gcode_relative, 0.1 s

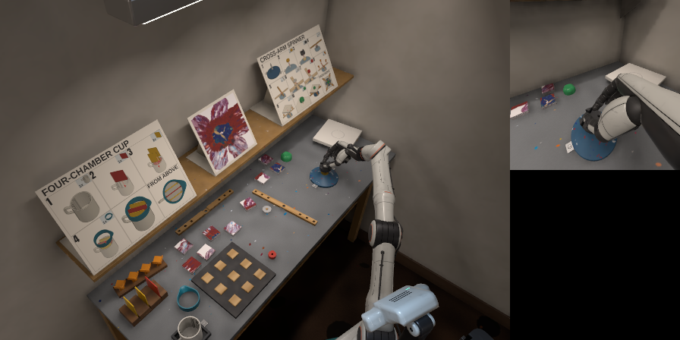R 783 -391 884, 31 52 -80, 86 -51 1, 3, tips 34 55 171, 22 94 177, 9 65 89, -14 61 79, -31 59 72. Base. Camera -182 663 2202, 59 -40 -70, -55 -83 0

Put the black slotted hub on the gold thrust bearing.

G91 G1 X-0.3 Y-0.4 Z2.6 A0.0 B0.0 C0.0 S0.0
M100 (thumb) 2.6 -1.3 0.3
M100 (index) -0.7 5.2 2.0
